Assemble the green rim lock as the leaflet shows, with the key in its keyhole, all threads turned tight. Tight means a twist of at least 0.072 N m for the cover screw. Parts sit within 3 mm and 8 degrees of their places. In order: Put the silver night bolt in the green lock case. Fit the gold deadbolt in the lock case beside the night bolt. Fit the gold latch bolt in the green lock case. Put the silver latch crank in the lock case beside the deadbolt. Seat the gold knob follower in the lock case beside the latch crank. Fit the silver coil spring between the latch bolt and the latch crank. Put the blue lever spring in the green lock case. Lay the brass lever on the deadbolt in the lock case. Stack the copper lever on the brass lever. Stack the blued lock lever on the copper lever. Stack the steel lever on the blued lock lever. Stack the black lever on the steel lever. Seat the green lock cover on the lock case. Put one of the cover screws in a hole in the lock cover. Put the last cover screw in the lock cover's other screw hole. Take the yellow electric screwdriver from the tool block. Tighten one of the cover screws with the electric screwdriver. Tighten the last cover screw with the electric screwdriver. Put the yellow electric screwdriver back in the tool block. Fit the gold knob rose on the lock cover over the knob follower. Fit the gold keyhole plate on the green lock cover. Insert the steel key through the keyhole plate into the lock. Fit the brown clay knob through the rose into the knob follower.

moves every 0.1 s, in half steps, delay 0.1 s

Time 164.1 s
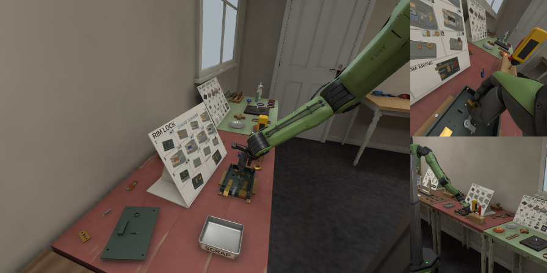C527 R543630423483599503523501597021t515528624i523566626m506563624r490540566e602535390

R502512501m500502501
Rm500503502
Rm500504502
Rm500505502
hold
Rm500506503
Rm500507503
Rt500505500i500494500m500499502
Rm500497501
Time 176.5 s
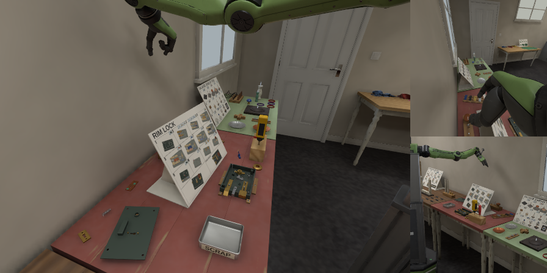C527 R449512426465585539574500567026t515518625i515576625m506543575r490540566e518483369

B500500587
B500500588
B500500587
B500500585
B500500582
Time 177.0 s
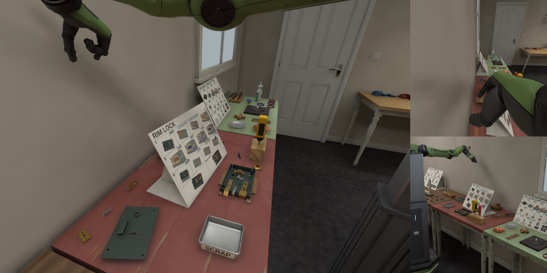C527 R420512366454585527550500587026t515518625i515576625m506543575r490540566e502483333

B500500577
B500500573
B500500567
B500500560
R499498502 B500500552
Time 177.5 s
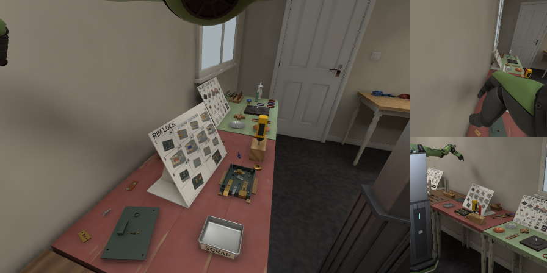C527 R410512312449585515527499596026t515518625i515576625m506543575r490540566e498483300

B500500545
R500500504 B500500536
R501500503500500500500 B500500526
B500500517
R500498504
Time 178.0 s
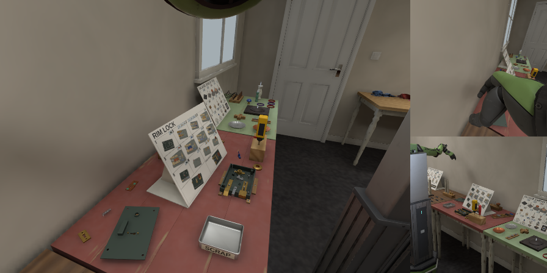C527 R411512286448585509515499599026t515518625i515576625m506543575r490540566e500483285

B503500495
B510500480
B517499464
R498502499 B524499450
R497502501 B530498439
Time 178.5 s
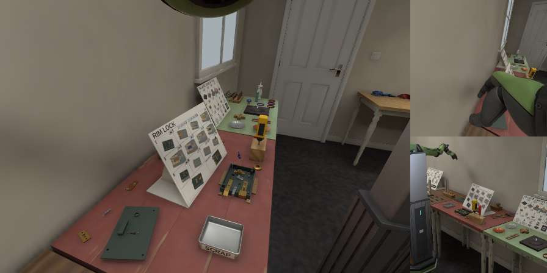C527 R409512299449585513524499597026t515518625i515576625m506543575r490540566e497483290

R498500503500502500500 B535498431
B537497424
B538497422
B538497423
B535498430
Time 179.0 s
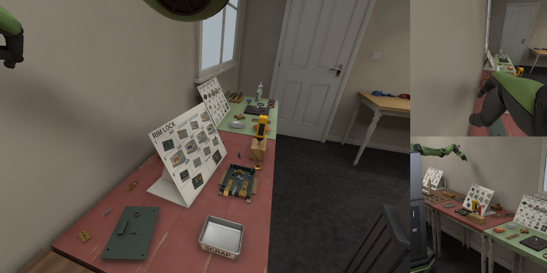C527 R410512340454585526549500587026t515518625i515576625m506543575r490540566e493482307

B531498438
B526499448
B520499460
R501500498 B512499476
B504500490
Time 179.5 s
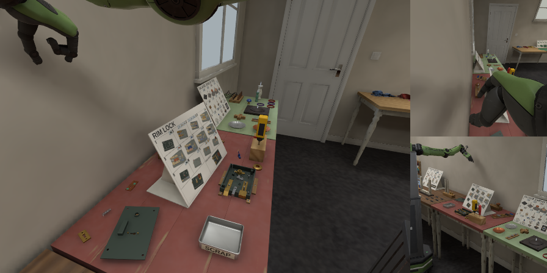C527 R416512364459585534563500578026t515518625i515576625m506543575r490540566e493482318

R502498497500498500500
hold
R501498498
hold
hold
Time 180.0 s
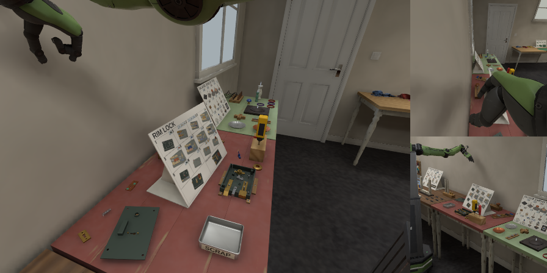C527 R416512364459585533562500578026t515518625i515576625m506543575r490540566e493483318

hold
hold
hold
R500502500
R500506500e500508500
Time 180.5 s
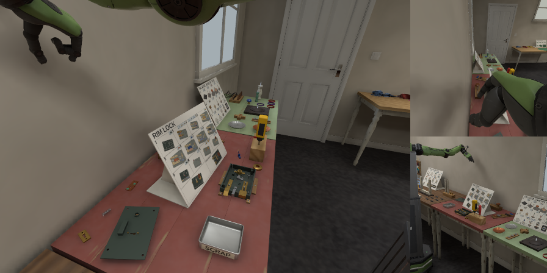C527 R416512364459585533562500578026t515518625i515576625m506543575r490540566e493483318

R501514498e500516500
R501520498e500522500
R500526500e500528500
R500534500e500534500
R500540500e500540500
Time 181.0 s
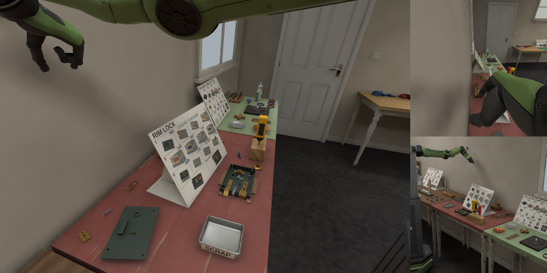C527 R416518364459585533562500578026t515518625i515576625m506543575r490540566e493489318

R500546500e500544500
R501552498e499548497
R501552498e499548497
R501550498e500546500
R502548501e500546500
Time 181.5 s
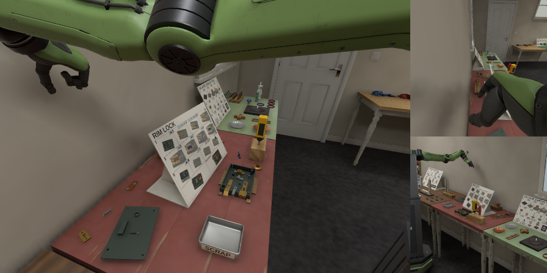C527 R416531364459585533563499578026t515518625i515576625m506543575r490540566e493501318

R502544501e500546500
R500546500e500546500
R501544498e500544500
R501542498e500544500
R501542498e500544500
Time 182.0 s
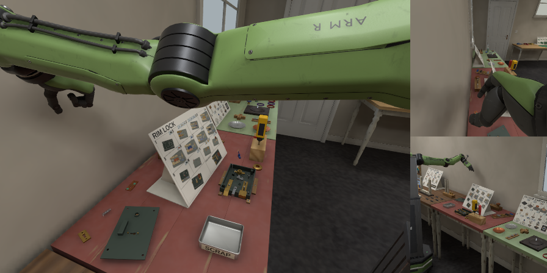C527 R416543364459585533563499578026t515518625i515576625m506543575r490540566e493512318

R500544500e500544500
R502544501e500544500
R503546499e500546500
R501548498e500548500
R501546498e500546500
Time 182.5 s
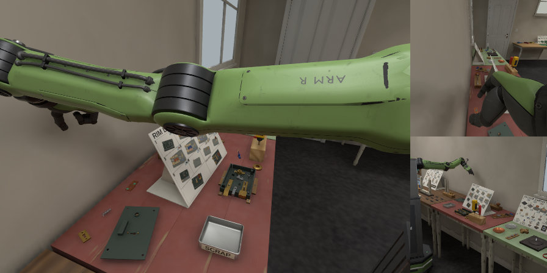C527 R416556364459585533563500578026t515518625i515576625m506543575r490540566e493524318

R500546500e500546500
R502544501e500544500
R502546501e500546500
R501544498e500546500
R501546498e500546500
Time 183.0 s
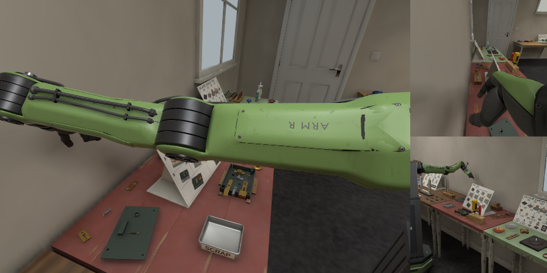C527 R416567364459585533563499578026t515518625i515576625m506543575r490540566e493536318

R501544498e500546500
R500546500e500546500
R500546500e500546500
R502548501e500546500
R501548498e500546500
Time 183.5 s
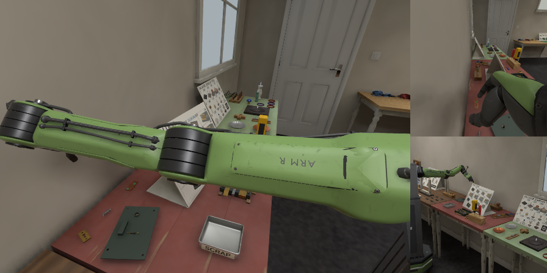C527 R416579364459585533562500578026t515518625i515576625m506543575r490540566e493548318

R501544498e500544500
R501542498e500544500
R502544501e500546500
R502548501e500548500
R500548500e500548500
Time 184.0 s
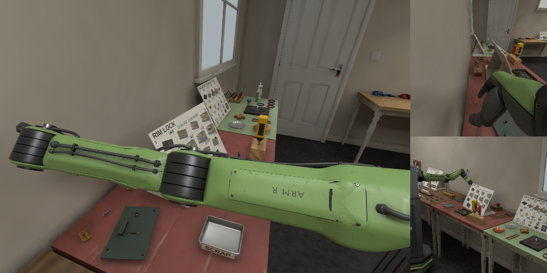C527 R416592364459585533563499578026t515518625i515576625m506543575r490540566e493560318

R501546498e500546500
R501544498e500546500
R501544498e500546500
R500544500e500546500
R502544501e500546500
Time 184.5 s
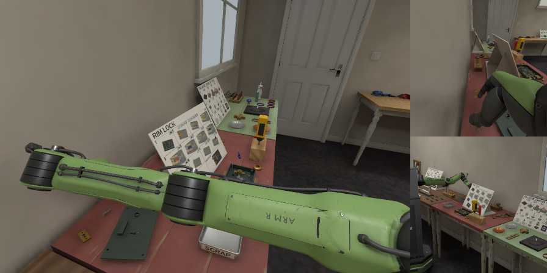C527 R416603364459585533562500578026t515518625i515576625m506543575r490540566e493572318

R502542501e500546500
R500536500e501544503
R500530500e499536502
R500522500e500526500
R503516499e500516500
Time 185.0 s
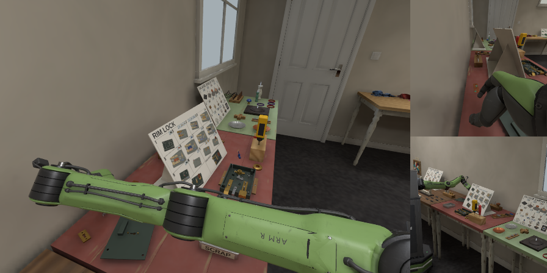C527 R416611364459585533562500578026t515518625i515576625m506543575r490540566e493582318

hold
R500504500
hold
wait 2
R501504498
R501516498e500516500
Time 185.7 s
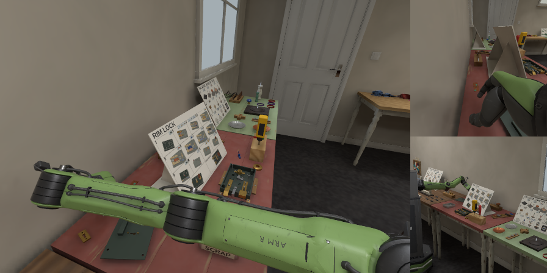C527 R416612364459585533562500578026t515518625i515576625m506543575r490540566e493583318

R500534500e500534500
R500550500e500546500
R500554500e499548497
R500550500e501546498
R500544500e500544500
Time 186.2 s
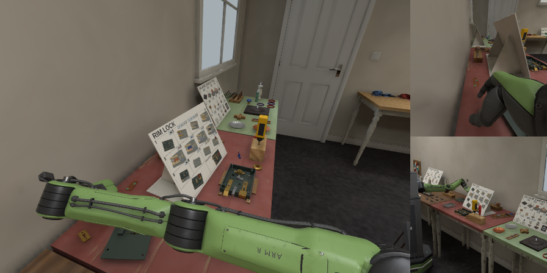C527 R416624364459585533563500578026t515518625i515576625m506543575r490540566e493593318

R501542498e500544500
R501540498e500544500
R500532500e501540503
Re501522503
hold
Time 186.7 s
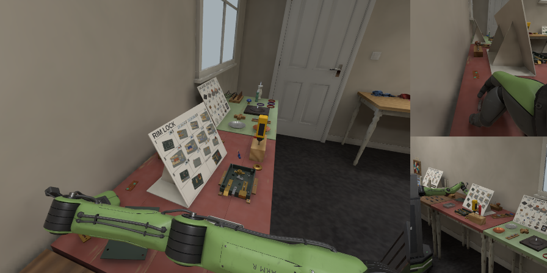C527 R416633364459585533562500578026t515518625i515576625m506543575r490540566e493603318

hold
hold
hold
R504502500496500495500
R510502503493498492500
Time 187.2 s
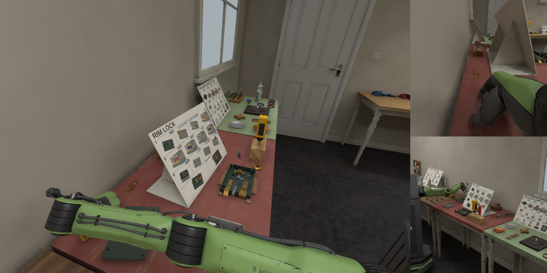C527 R416632364459585533562500578026t515518625i515576625m506543575r490540566e493602318

R512504507491496488500
R512506507489496487500
R509508505492496491500
R503508502
hold
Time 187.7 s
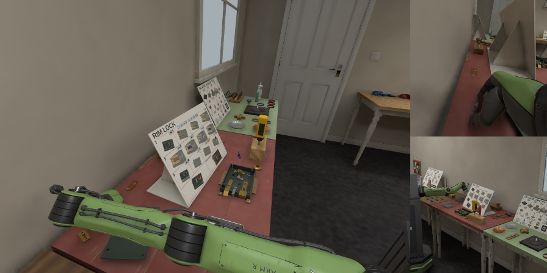C527 R419634365466591525560500580027t515518625i515576625m506543575r490540566e492600318

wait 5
R498506499
hold
hold
Rt499500500
hold
hold
Rt500505500i500495500
hold
R499506502i500495500
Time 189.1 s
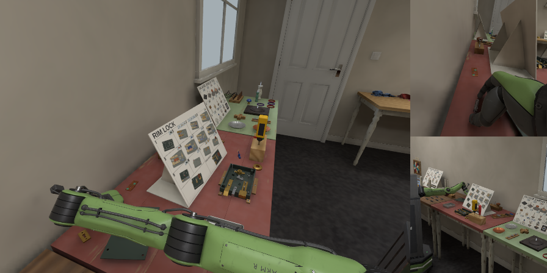C527 R419634365466591525560500580023t516520625i515573625m506543574r490540566e492600318

Rt500505500i500495500
Rt499505500
Rt499505500i500495500
Rt499506500i500495500
Ri500495500
